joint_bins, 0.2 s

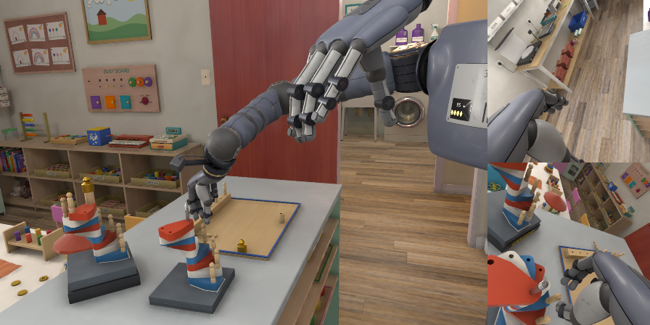R joints 75 41 -90 85 48 -99 121, 591 -324 170, -1 0 -100, 26 -97 0, 24, tips 15 27 124, 24 66 126, 6 66 125, -10 40 66, -21 39 59. L joints 97 47 -67 114 72 -98 61, 520 178 465, 0 0 -100, -100 0 0, 96, tips 15 12 123, 21 -106 124, 4 -106 125, -13 -107 122, -28 -104 102. Torso joints 794. Base. Camera 760 546 541, -30 -92 -26, -95 32 -5

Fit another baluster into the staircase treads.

128 128 128 127 128 128 128 64 128 128 128 128 128 128 128 128 128 128 128 128 128 128 128 128 128 128 128 128 128 128 255 128 128 128 128 128 128 128 128 128 128 128 128 128 128 128 128 128 128 128
